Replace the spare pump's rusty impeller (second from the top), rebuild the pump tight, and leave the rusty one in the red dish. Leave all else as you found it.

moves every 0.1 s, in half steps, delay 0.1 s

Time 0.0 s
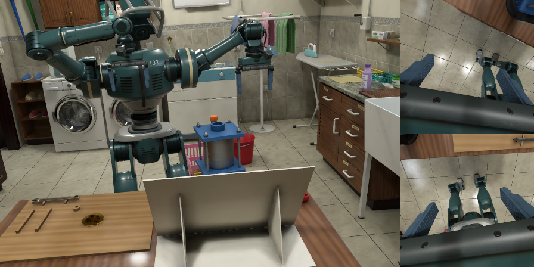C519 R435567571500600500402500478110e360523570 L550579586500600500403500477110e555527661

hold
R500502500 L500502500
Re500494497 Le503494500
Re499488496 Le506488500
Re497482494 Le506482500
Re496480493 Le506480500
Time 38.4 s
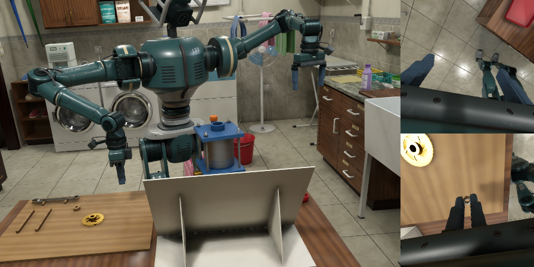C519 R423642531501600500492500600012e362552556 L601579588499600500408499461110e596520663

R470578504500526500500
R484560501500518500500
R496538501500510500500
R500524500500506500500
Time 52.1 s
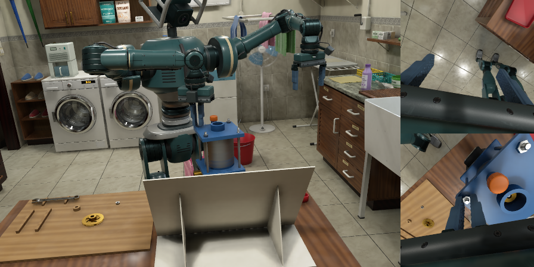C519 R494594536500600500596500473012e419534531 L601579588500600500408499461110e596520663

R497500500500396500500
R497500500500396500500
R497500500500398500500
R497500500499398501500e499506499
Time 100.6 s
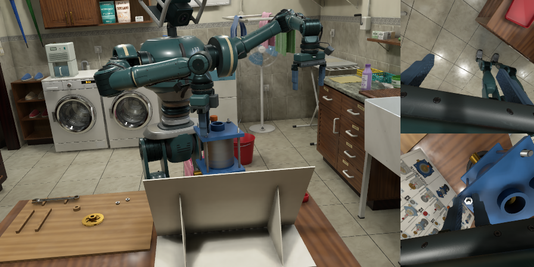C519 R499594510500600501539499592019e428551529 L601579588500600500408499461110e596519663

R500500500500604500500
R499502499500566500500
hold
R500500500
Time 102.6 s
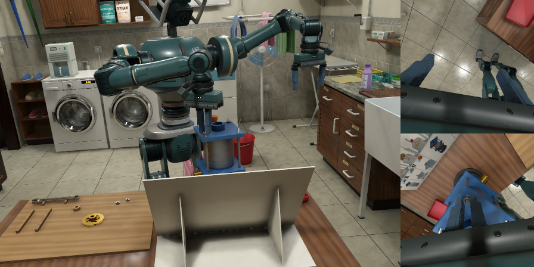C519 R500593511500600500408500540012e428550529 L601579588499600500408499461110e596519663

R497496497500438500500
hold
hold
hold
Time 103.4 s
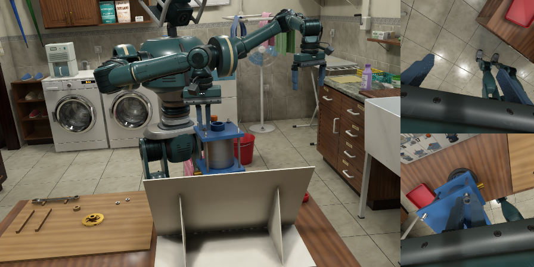C519 R499589510500600500400500506012e428548529 L601579588500600500408499461110e596519663

R454476522500526500500e448476500
R429486530500530500500e419474503
R414492535501532501500e409488507
R410494539501536501500e411500511
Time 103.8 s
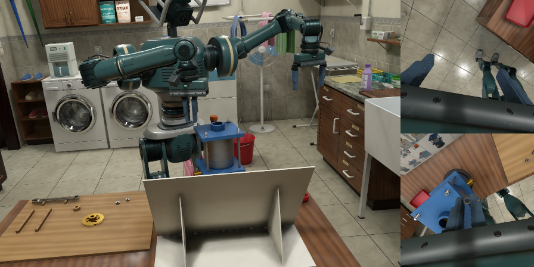C519 R487584516500600499403501526012e417543530 L601579588499600500408499461110e596519663

R413500539501536501500e411504517
R414510538501536501500e410506522
R422524534503536500500
R433536528501536501500
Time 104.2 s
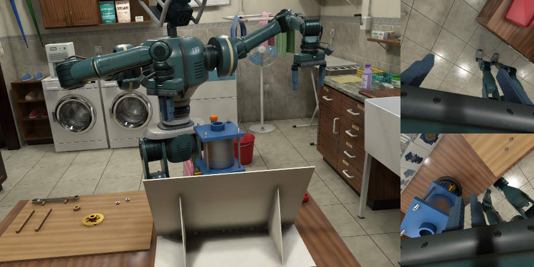C519 R469585524500600500414500551012e398544533 L601579588499600500408499461110e596519663

R443554524501536501500
R452568522500536500500
R457580519500536500500
R460588516500536500500
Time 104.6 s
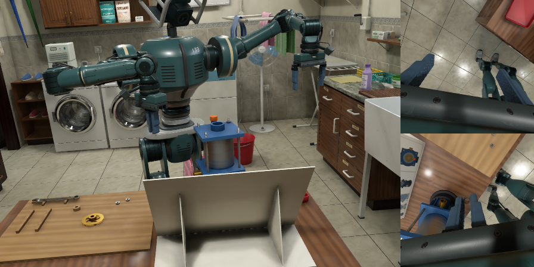C519 R457598530500600500431500572012e384549539 L601579588499600500408499461110e596519663

R462592515500536500500
R463592516500536500500
R464590515500536500500
R464590515500536500500
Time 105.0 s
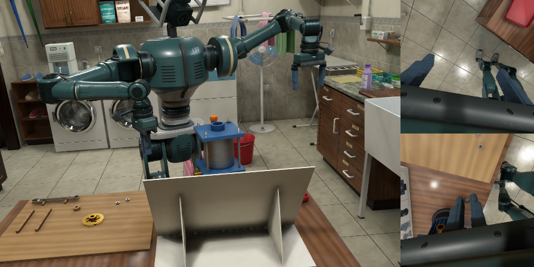C519 R448618533500600500453500588012e375557544 L601579588499600500408499461110e596519663

R464592515500536500500
R463592516499536499500
R464590515499534499500
R467590515500534500500
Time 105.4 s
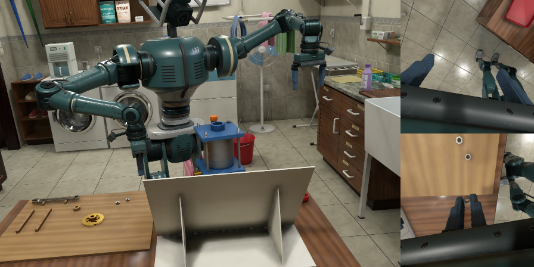C519 R440638537500600500478500598012e370563550 L601579588500600500408499461110e596519663

R473586512500534500500
R481576507500530500500
R491558503500520500500
R499538501499512499500
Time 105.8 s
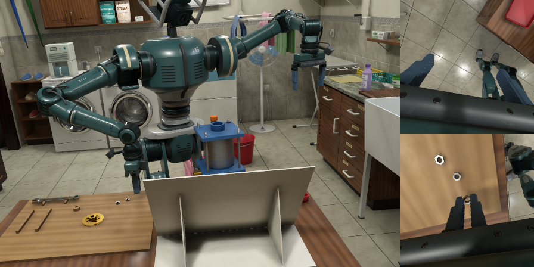C519 R435656539500600501501499600012e368568552 L601579588500600500408499461110e596519663

R500522500
R500516500500502500500
hold
hold
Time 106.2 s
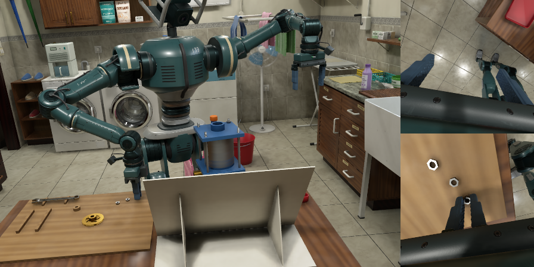C519 R435660539500600500505500600012e369571552 L601579588500600500408499461110e596519663

R500504500500500500510
hold
hold
hold
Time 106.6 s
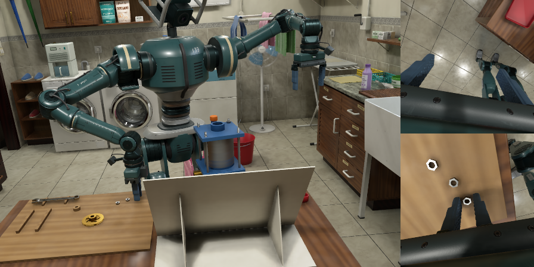C519 R435661539500600500505500600022e369571552 L601579588500600500408500461110e596519663

R500494500
R501476501500510500500
R503454500500522500500
R514430500500532500500e493474498
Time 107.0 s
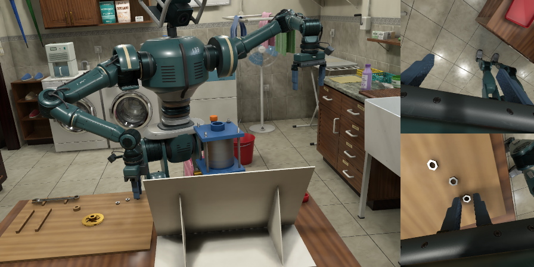C519 R435657539500600500511500599022e369570552 L601579588500600500408499461110e596519663

R525412500500542500500e499474493
R532406502500546500500e507478487
R535406502500548500500e512480483
R538406502500548500500
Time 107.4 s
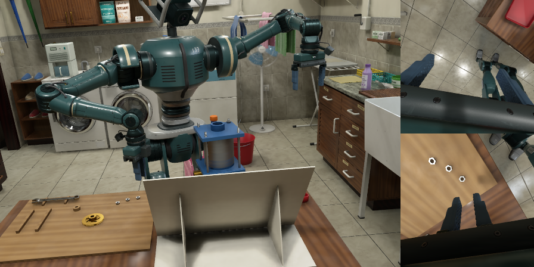C519 R441638540500600500541500591022e368565551 L601579588500600500408500461110e596519663

R538406502501546499500
R538404502503546500500
R538406502501548501500
R538408502500548500500
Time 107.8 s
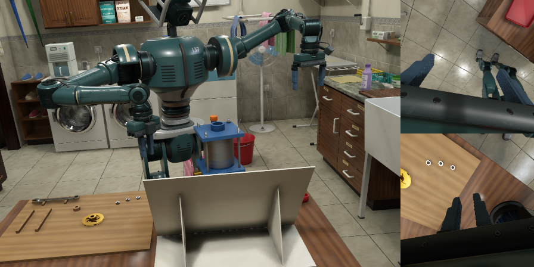C519 R449617540500600500571500571022e373561546 L601579588500600500408500461110e596519663

R538408502500546500500
R540404501500548500500e549464467
R544408502500548500500e552456467
R555416502501552499500
